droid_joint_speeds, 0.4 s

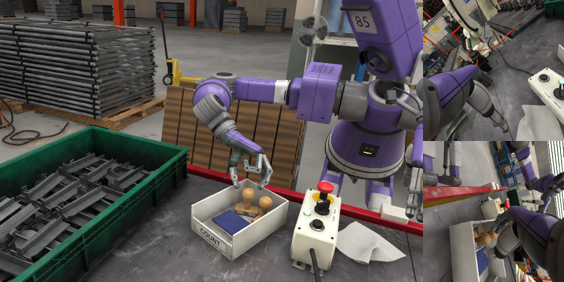R joints 28 89 11 111 135 -63 -108, 466 -290 91, 50 24 -83, -30 95 9, 43, tips 14 18 124, 23 76 125, 6 76 125, -10 40 65. L joints 136 31 -72 116 68 -103 79, 520 39 191, 0 0 -100, -100 0 0, 96, tips 15 12 123, 21 -106 124, 4 -106 125, -13 -107 122. Torso joints 224. Camera 1133 -114 504, -84 -36 -40, -41 91 4

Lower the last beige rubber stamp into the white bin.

[0.15, 0.43, 0.20, -0.02, 0.32, -0.32, 0.44, 0.56, 0.000, 0.000, 0.000, 0.000, 0.000, 0.000, 0.000, 0.000, 0.000, 0.000, 0.000, 0.002, 0.00, 0.00, 0.00, 0.00, 0.00, 0.00, 0.00, 0.00, 0.000, 0.000, 0.000, 0.000, 0.000, 0.000, 0.000, 0.000, 0.000, 0.000, 0.000, 0.000, 0.000]
